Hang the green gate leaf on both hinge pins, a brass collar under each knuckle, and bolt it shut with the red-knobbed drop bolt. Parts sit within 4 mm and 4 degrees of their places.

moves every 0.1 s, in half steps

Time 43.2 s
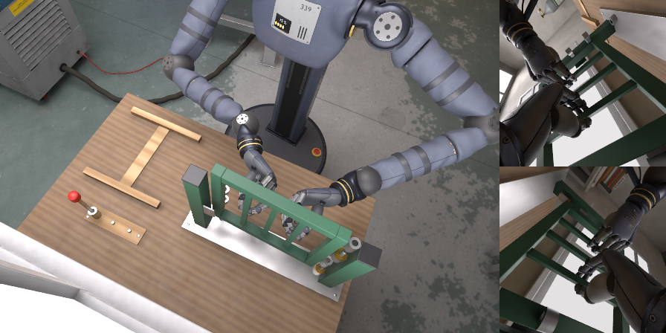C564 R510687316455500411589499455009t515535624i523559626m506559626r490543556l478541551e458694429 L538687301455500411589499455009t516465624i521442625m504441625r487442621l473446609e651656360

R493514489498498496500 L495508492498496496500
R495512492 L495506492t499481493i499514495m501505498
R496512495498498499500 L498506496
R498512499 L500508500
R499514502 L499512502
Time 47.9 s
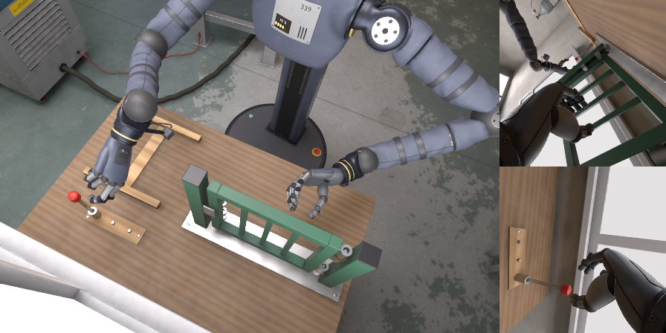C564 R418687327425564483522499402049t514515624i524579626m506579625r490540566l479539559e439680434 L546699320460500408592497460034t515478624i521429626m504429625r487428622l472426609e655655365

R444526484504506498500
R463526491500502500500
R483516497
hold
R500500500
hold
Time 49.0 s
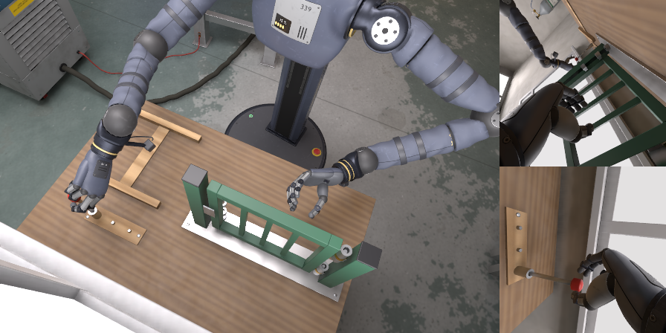C564 R406696325425564485520500402036t515521624i524571626m506572625r490540566l479539559e440679433 L546699320460500408592497460034t515478624i521429626m504429625r487428622l472426609e655655365

R483512497i500494500m500495500
Rt500504500i500494500m500495500
Rt500504500i500494500m500495500
Rt500504500i500494500m500495500
Rt500504500i500494500m500495500
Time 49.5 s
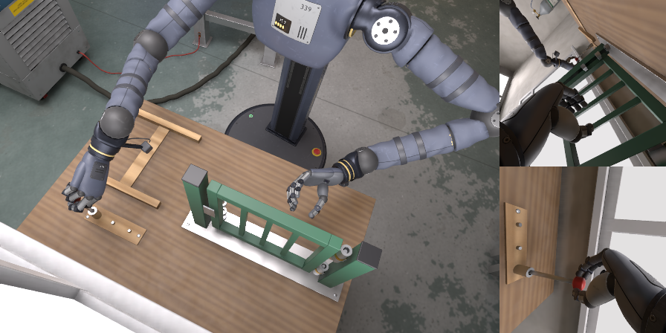C564 R405697324425564485520500402022t515526624i524562626m506564625r490540566l479539559e440679433 L546699320460500408592497460034t515478624i521429626m504429625r487428622l472426609e655655365

Rt499500500i500498500m500495500
Rm500495500
Rt501508499i499495499m500498499
Rt501516496i498492497m500497497r500500497l500500498
Rt502518495i498492497m500495497
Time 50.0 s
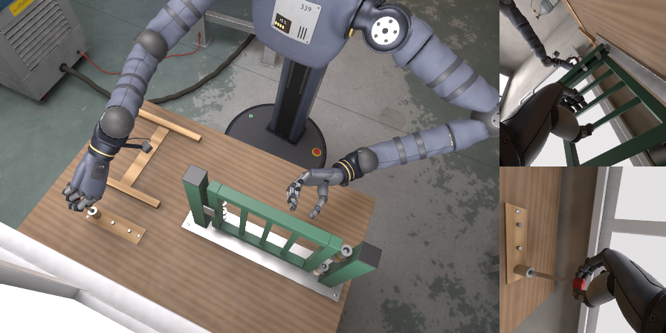C564 R405697324425564485520500402019t515527624i524560626m506562625r490540564l479540558e440679433 L546699320460500408592497460034t515478624i521429626m504429625r487428622l472426609e655655365

Ri499492497r500500497l501500497
Rt502516496i499490497m499492497r500500497
R500496500i498489497r500500497l501501498
R500478500t502517496r500500497l500500498
R500454500r500500497l500500498
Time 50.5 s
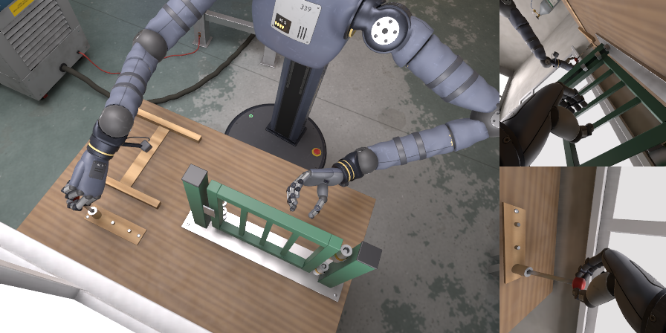C564 R405694324425564485520500402019t515527625i524560626m506561625r491540560l479540554e439678432 L546699320460500408592497460034t515478624i521429626m504429625r487428622l472426609e655655365

R502436501t502519495m500492497l500500498
R506430501r500501498l500501498
R527430509500494500500l500501498
R555432517500486500500
R579444525500482500500r499501499l500501499
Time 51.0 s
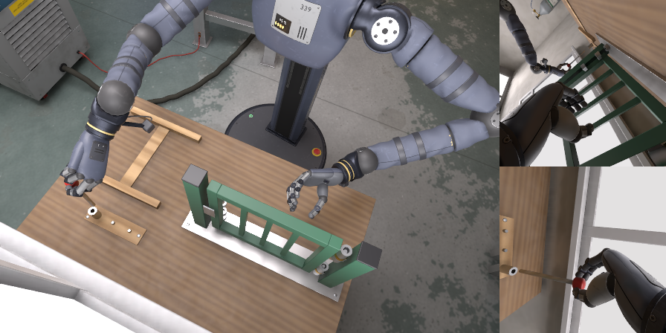C564 R413677326426564480526500404018t515527625i524560626m506561625r491541558l479541552e437673432 L546699320460500408592497460034t515478624i521429626m504429625r487428622l472426609e655655365

R592458530500480500500
R598470532500480500500
R601476531500480500500r500501499e495504511
R602478532500480500500
R603480535503478499500
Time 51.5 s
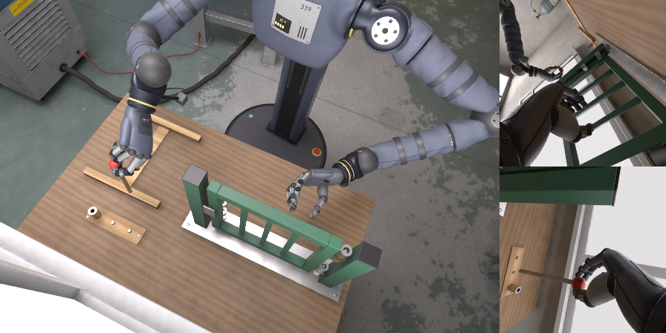C564 R440669335431564466544500410018t515527625i524560626m506561625r490542556l478542551e435675436 L546699320460500408592497460034t515478624i521429626m504429625r487428622l472426609e655655365

R603482535501476498500
R603484535501472498500
R600484535500468500500
R600484533500466500500
R602484525501466498500
